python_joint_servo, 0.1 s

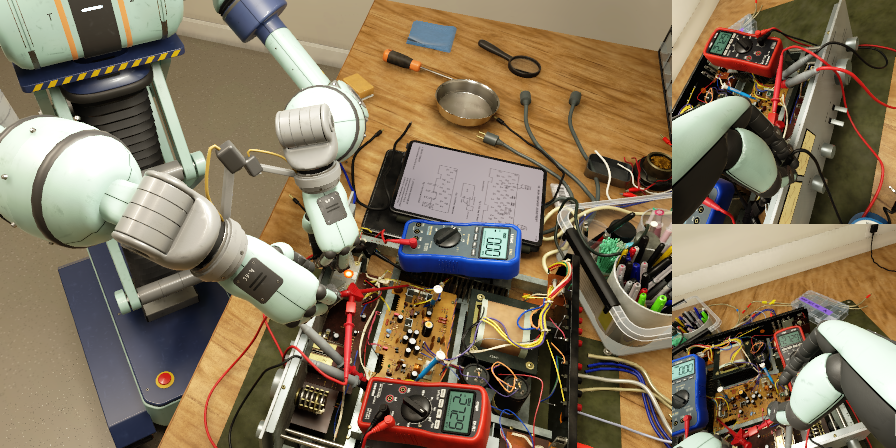R joints 97 0 -83 31 -67 62 -152, 714 93 313, -32 59 -74, 94 28 -19, 12, tips 15 28 124, 15 65 125, 6 43 74, -10 40 66. L joints 50 23 -33 101 30 -111 36, 579 175 152, -21 5 -98, -98 -5 21, 0, tips 16 -39 123, 23 -50 125, 4 -55 125, -10 -43 55. Torso joints 371. Camera 1066 -112 879, -55 35 -75, 49 87 5
right.servo_j([1.695, 0.001, -1.442, 0.548, -1.174, 1.076, -2.653])
right.gripper.move(0.012)
right.move_thumb(0.015, 0.028, 0.124)
right.move_index(0.015, 0.065, 0.125)
right.move_middle(0.006, 0.043, 0.074)
right.move_ring(-0.010, 0.040, 0.066)
left.servo_j([0.880, 0.395, -0.574, 1.771, 0.527, -1.944, 0.636])
left.gripper.move(0.000)
left.move_thumb(0.016, -0.039, 0.123)
left.move_index(0.023, -0.050, 0.125)
left.move_middle(0.004, -0.055, 0.125)
left.move_ring(-0.010, -0.043, 0.055)
torso.move(0.371)

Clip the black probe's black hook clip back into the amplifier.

right.servo_j([1.695, 0.001, -1.442, 0.549, -1.174, 1.076, -2.653])
right.gripper.move(0.011)
right.move_thumb(0.015, 0.027, 0.124)
left.servo_j([0.901, 0.385, -0.599, 1.746, 0.527, -1.968, 0.616])
left.move_thumb(0.017, -0.065, 0.111)
left.move_index(0.021, -0.041, 0.121)
left.move_middle(0.005, -0.038, 0.116)
